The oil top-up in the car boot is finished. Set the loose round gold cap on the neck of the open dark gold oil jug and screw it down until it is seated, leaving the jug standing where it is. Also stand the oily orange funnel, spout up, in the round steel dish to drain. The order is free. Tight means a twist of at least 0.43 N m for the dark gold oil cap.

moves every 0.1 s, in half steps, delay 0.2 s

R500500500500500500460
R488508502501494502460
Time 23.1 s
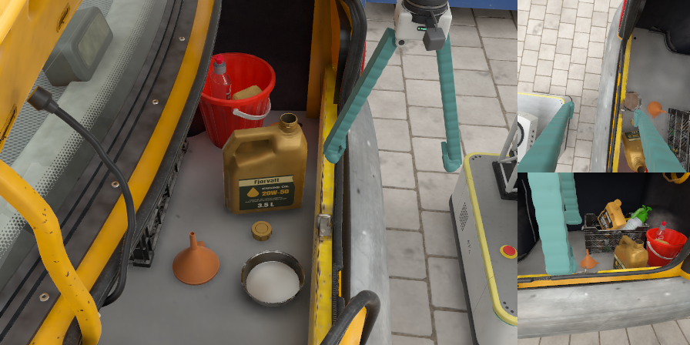C545 R563688445500600500401500512190e679548487

R470520505502486506460
R445536510501476510500
R421552515503466516500
R405562518506458519460
R399564518508454519460
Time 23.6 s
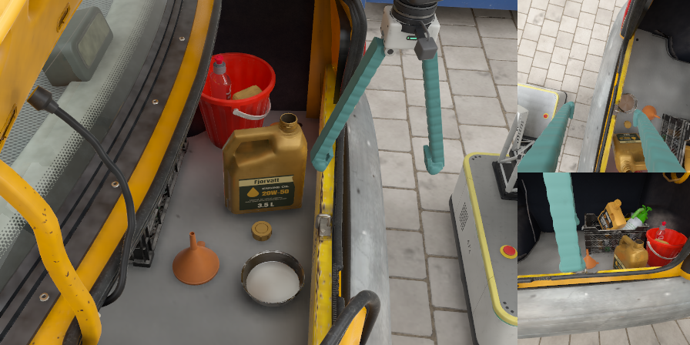C545 R552696447494600501400494495180e674550485

R395568519508454519460
R395568519510454520460
R397568518512452519460
R397568518511452517460
R395570519513452517460
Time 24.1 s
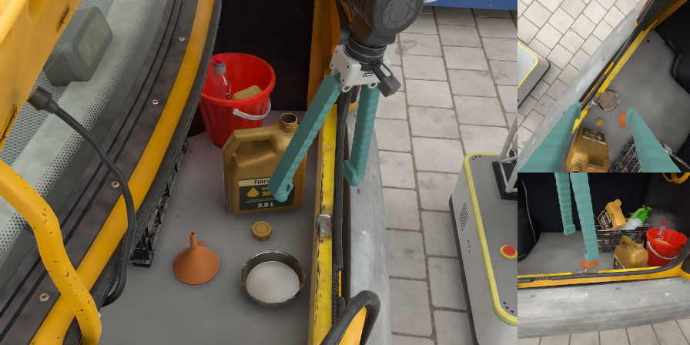C545 R524714452480598503414484453135e657557482

R394568517514452519460
R394568517516454520460
R393564519517454522460
R393564519518454520460
R393562519520456519460
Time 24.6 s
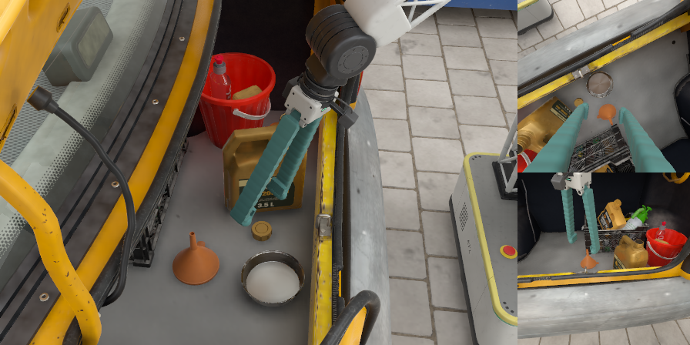C545 R496732457466594504445483418090e638566480

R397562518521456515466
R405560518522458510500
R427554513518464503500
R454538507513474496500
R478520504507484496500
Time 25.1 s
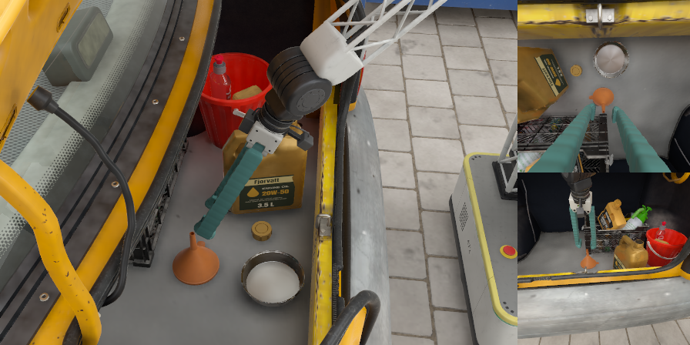C545 R471749461458591505481496402047e619580479

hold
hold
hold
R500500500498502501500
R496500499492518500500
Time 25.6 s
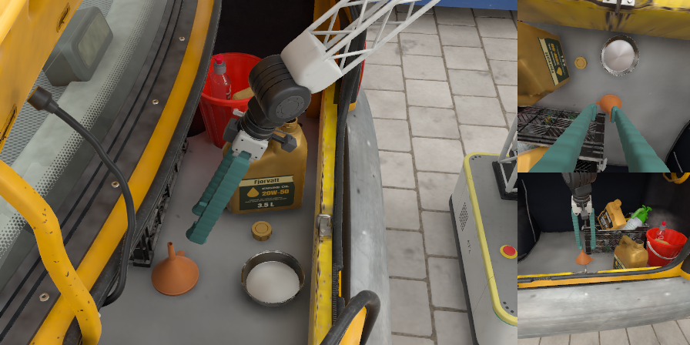C545 R468751462460591505488500401047e615583479

R493500498484536501500
R493502496475552501500
R492502494467564501500
R489502493465570502500
R490500495465570502500
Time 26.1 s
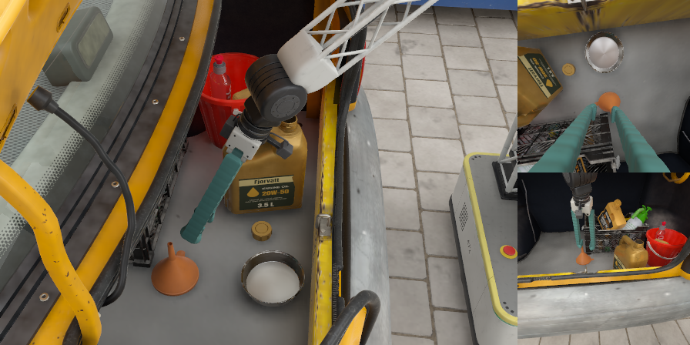C545 R466752461461592503453483413047e613584480

R490502495465570502500
R490502495465570502500
R489502493465570502500
R491500492465570502500
R492500494465568502500
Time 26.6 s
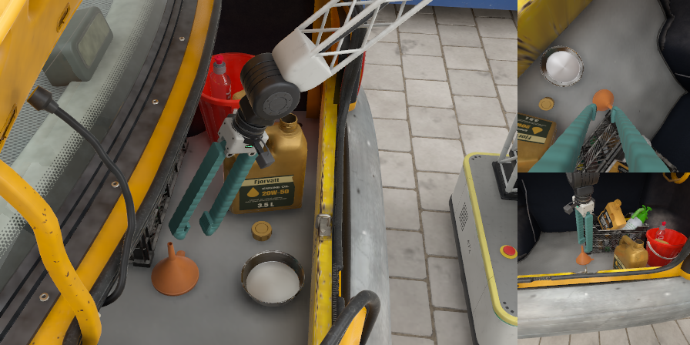C545 R463753459460592499413462469047e612586481

R490500495465568502500
R490502495463570501500
R490502495465570500500
R490502495465570502500
R489502493465570502500
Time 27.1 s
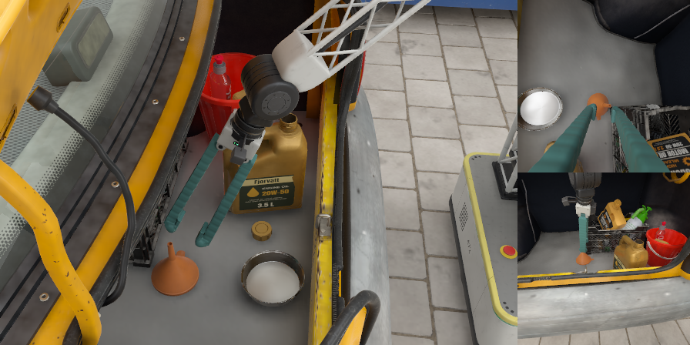C545 R461753458457590496417462540047e611586482

R492502494465568502500
R493502496467566501500
R493504496467566501500
R493506496467564501487
R488508495471558500500
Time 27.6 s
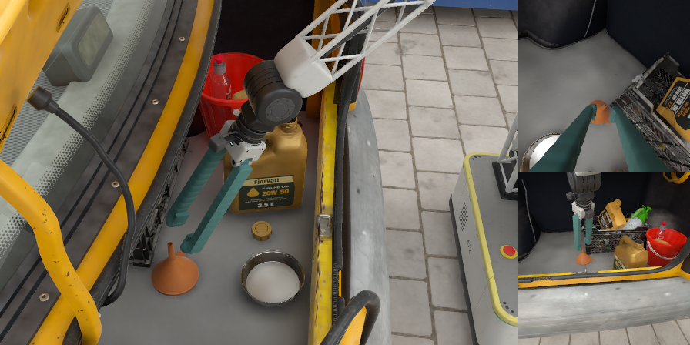C545 R458754456453588496460483590047e611587481

R484514494475548501500
R475532495485530500500
R472546498494512502500
R472548498
R477540499501500502478
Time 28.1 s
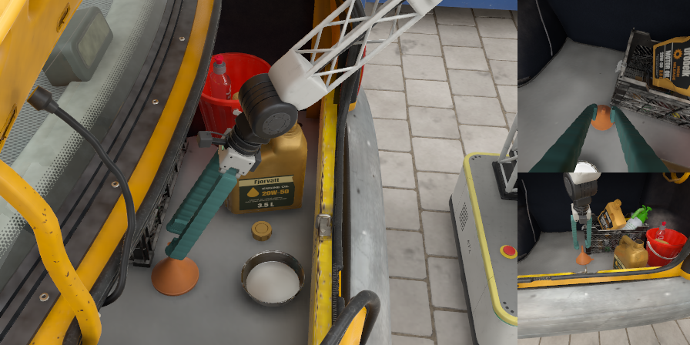C545 R453761455452588498495500600035e605592478

R485526500
hold
R498498501
R500498500
hold
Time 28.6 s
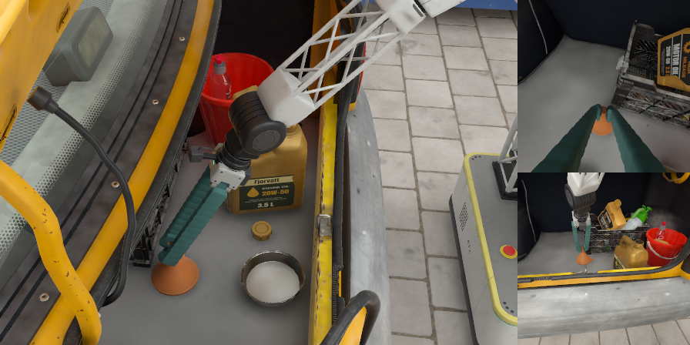C545 R449767455452588498495500600016e601596478

R500498500500500500495
hold
hold
hold
hold
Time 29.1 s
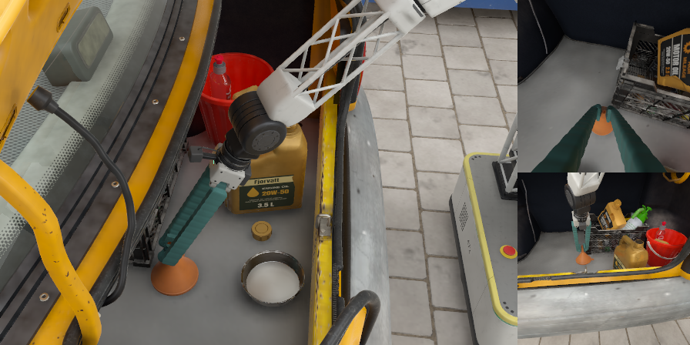C545 R449767455452588498495500600016e601597478

hold
R510478499500502500500
R526456496500506500500
R560440491500514500500
R590446486499524498500
R608448483500528500500
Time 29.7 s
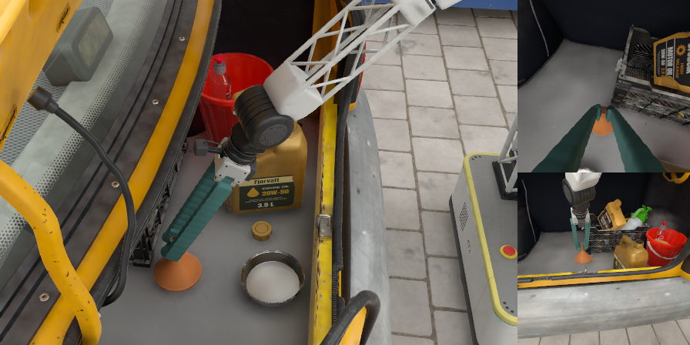C545 R455760454451587500500500600016e608590477

R616458482501530498500
R622468481501532496500
R624476482502532493500
R622490482503532495500
R616498484501532496500
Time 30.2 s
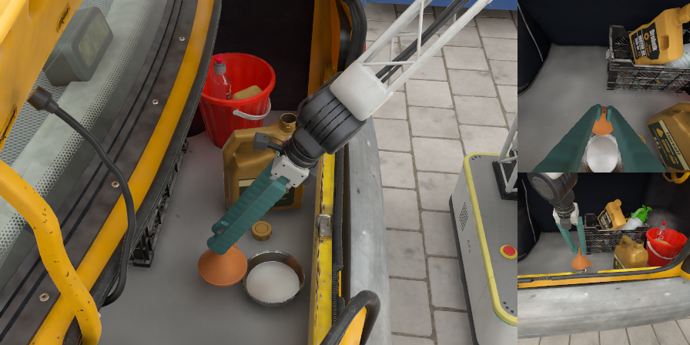C545 R486749449452587512527501596016e630574469

R590502488501526496500
R562500492501518496500
R532504497501510496500
hold
R502500499499502498500
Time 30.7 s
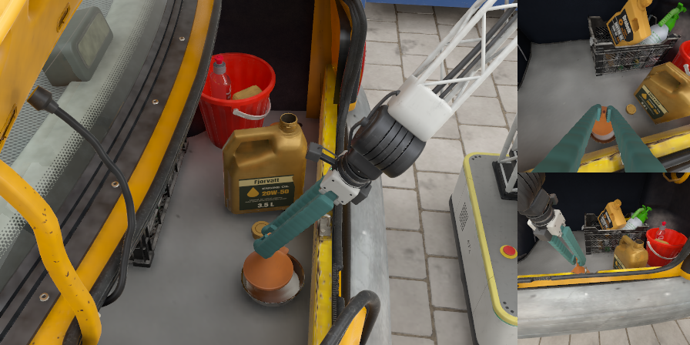C545 R507749446456587522545500589016e639570463

hold
R500502500
R498516499
R497532497
R496538495
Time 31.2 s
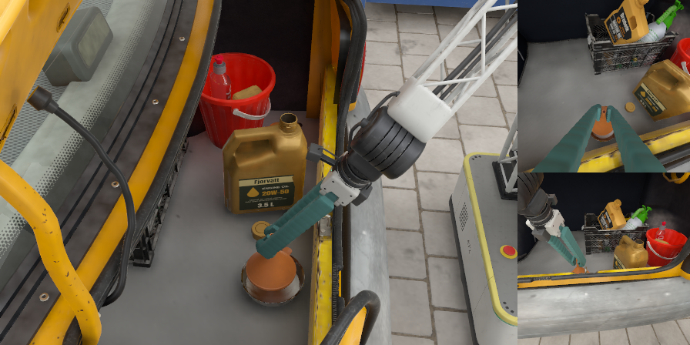C545 R507750446457587522546500589016e638570462

R496534495502500499500
R494526493505498496500
R493522492510500491500
R495516491512500490500
R495510491512500492530
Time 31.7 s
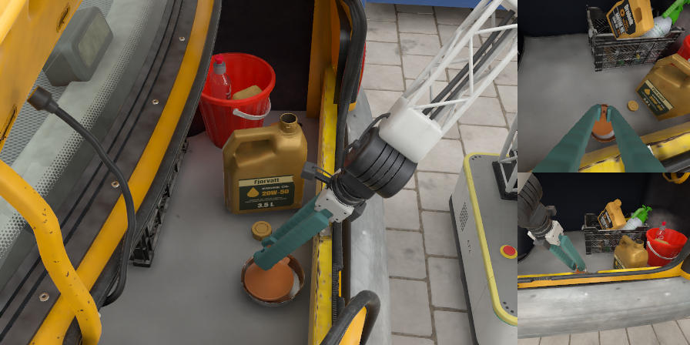C545 R506759445460588526545495589016e631576457

hold
R498500499502500499500
hold
hold
hold
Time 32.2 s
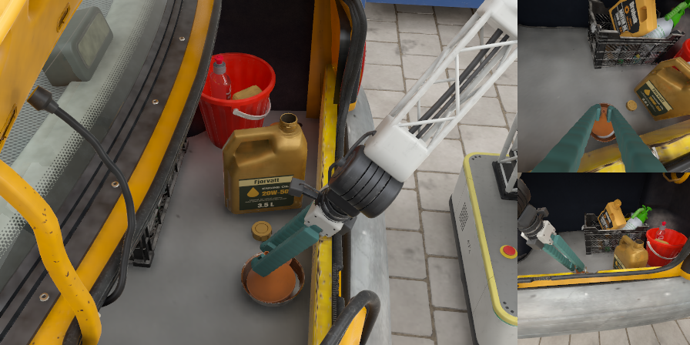C545 R505760443464588531545488588027e628580453

hold
hold
hold
hold
hold
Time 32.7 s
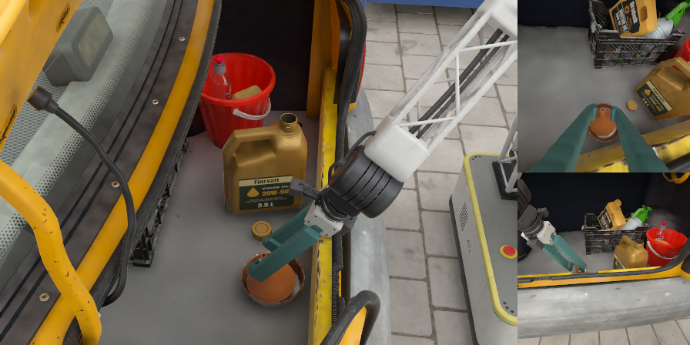C545 R505760443463588531545488588046e628580454

R509484495503488495524
R516470491507476488500
R517472495509464481500
R513488500511456474500
R510494505510452472500
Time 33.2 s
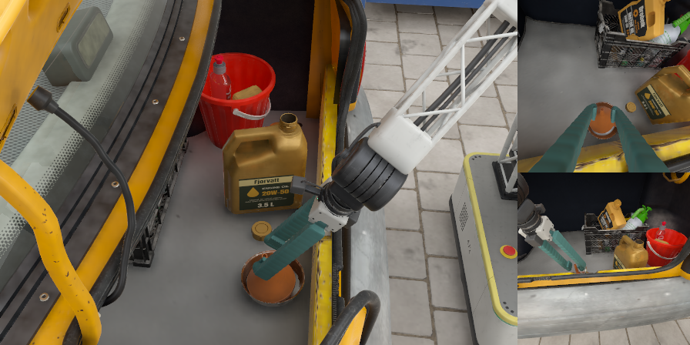C545 R508756442466589529529481594047e631577455

R506498507509450474500
R505502509509450474500
R503504512507448475500
R501506516505448475500
R501506518503448476500
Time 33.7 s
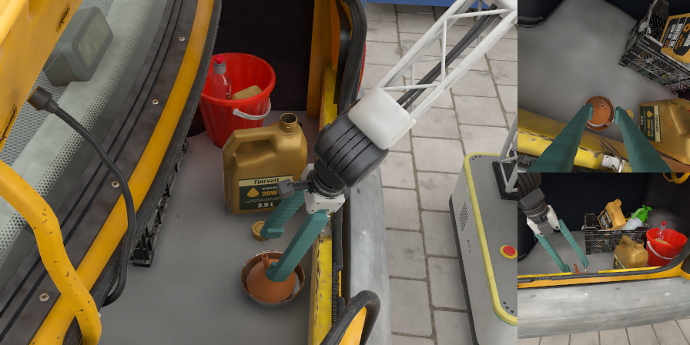C545 R509756444476594523478472593070e628577461

R500512521503448476500
R494510529501446477500
R494512535499448477500
R490510549498448480500
R485510575497448482500
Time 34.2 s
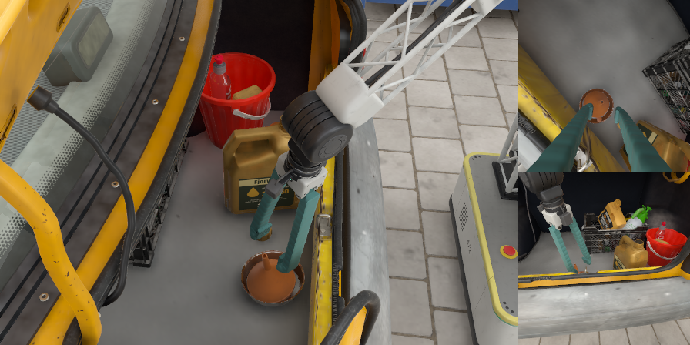C545 R508758451488598516432480571070e621580468

R478508596497450484500
R479510611498448486500
R481512610497446490500
R485520598493446492500
R494528577493450492500
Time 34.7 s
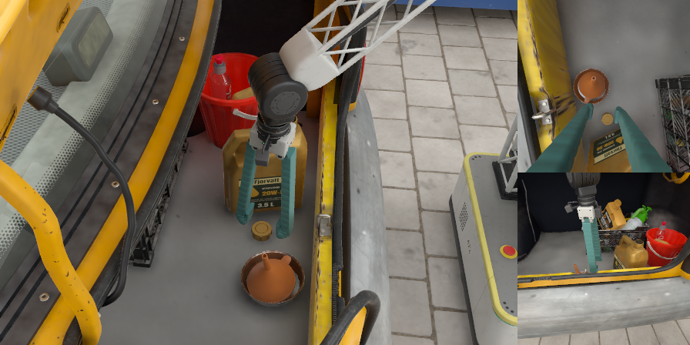C545 R503761476496600508405494531070e613584485

R497532547492466494500
R499524519493484498500
R500514506
R501504502500500500500
R500498500500500500500
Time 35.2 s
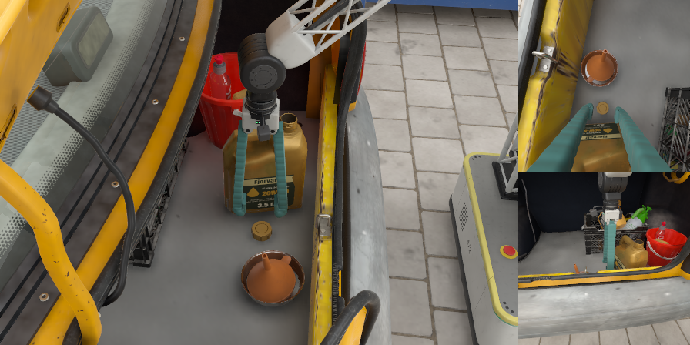C545 R502768488500600500400500505070e607588495

hold
hold
R504518499
R506540500500500500494
R506558500
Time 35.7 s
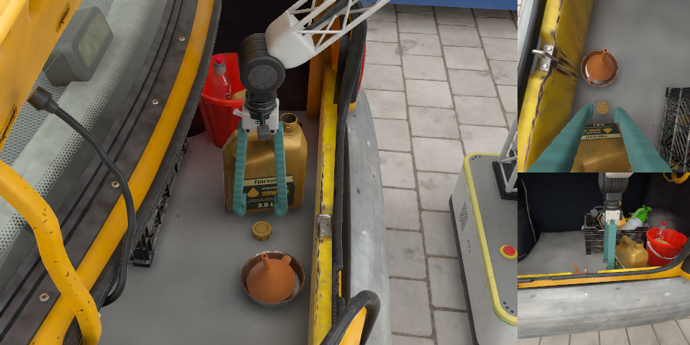C545 R503769488500600500400500505070e607588495

R504560501
R502558501
R502554501
R500540500
R500528500
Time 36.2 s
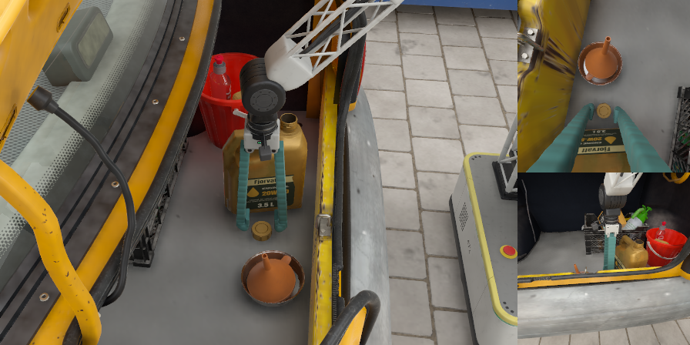C545 R504784488501600500400501505064e600595495

R500514500
hold
hold
R500498500500500500472
hold
hold
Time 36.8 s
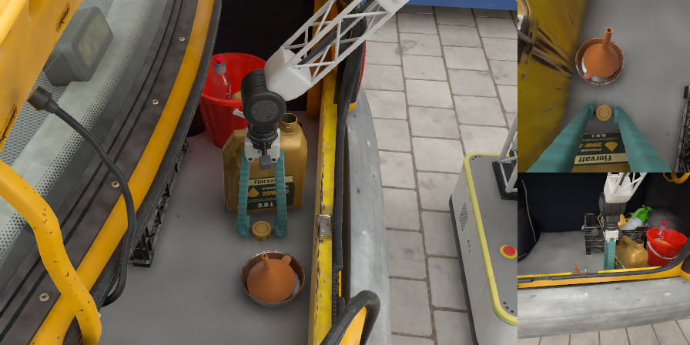C545 R504788488500600500400500505064e599596495

hold
hold
hold
hold
hold
hold
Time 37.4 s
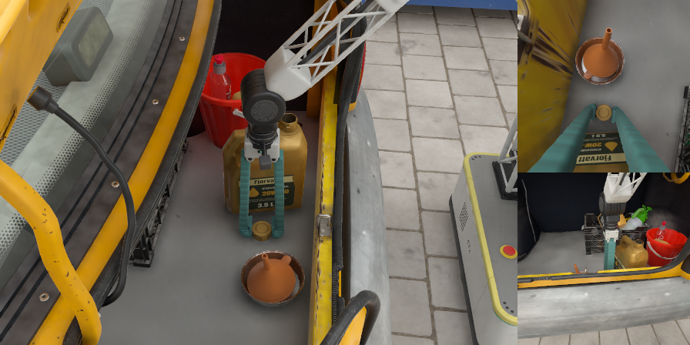C545 R504788488500600500400500505049e599596495

hold
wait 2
R502476501500496500500
R507448502500490500500
R514416506500480500500
R523400508500474500500
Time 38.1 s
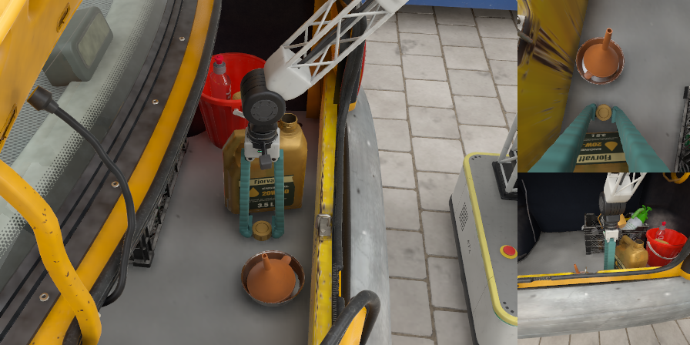C545 R504785488500600500400500503048e601593495

R529384508500474500500
R535380504501478498500
R538378503501486496500
R540380503
R539380505499494498500
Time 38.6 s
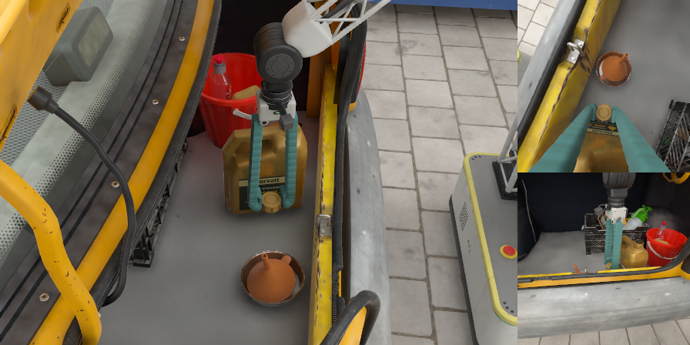C545 R511756490499600500402499482048e620577497

R539382511501486498500
R538386528501464498500
R536398544501440498500
R528422552499428498500
R520446554501428498500
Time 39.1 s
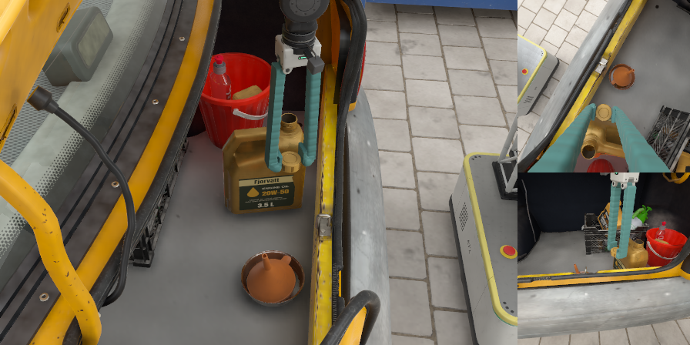C545 R521725494499600500407499462048e641563500

R513464552501436498500
R510476547501448498500
R507488531502466499500
R502496514502484499500
hold
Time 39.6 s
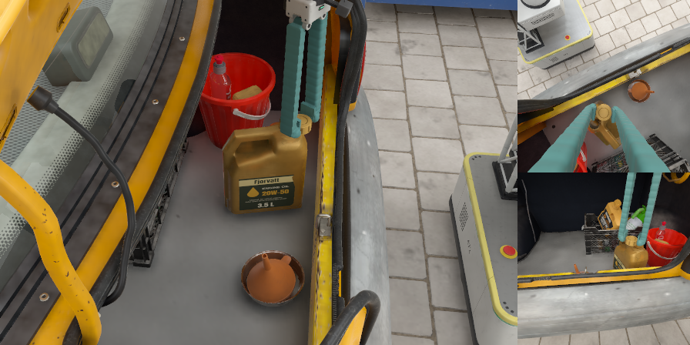C545 R526713507500600499443499418048e646561506

R499500498502500499500
hold
hold
R493500512
R482502530
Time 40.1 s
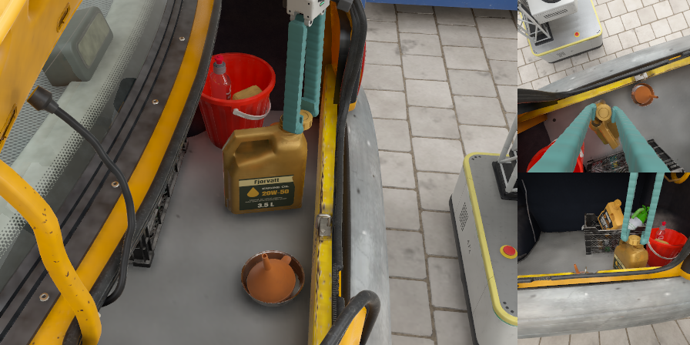C545 R526713508500600500446500416048e646561505

R473506543499500502500
R472510548
R478516538
R489522518
R497524505
